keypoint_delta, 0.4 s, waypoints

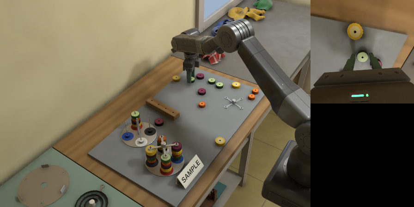R 118 952 1355, 0 100 0, 38 0 93, 43. Base. Camera 983, -4 63 77, 100 6 0

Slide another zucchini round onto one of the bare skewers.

R500506500500501501500500501 B500500500
